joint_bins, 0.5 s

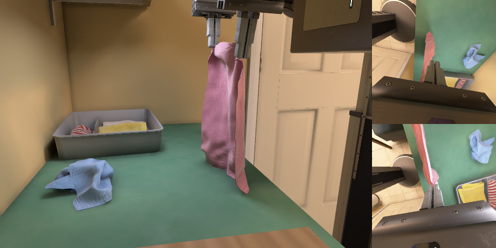R joints 123 16 -109 123 -56 17 -71, 422 -59 341, 4 18 -98, 100 1 4, 2. L joints 110 33 -96 131 -71 11 102, 418 150 314, 4 -20 -98, 100 3 4, 2. Torso joints 785. Base. Camera 617 674 301, -16 -96 -24, -99 16 0

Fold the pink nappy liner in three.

121 124 119 117 128 103 115 12 122 126 117 114 131 101 111 0 128 128 128 128
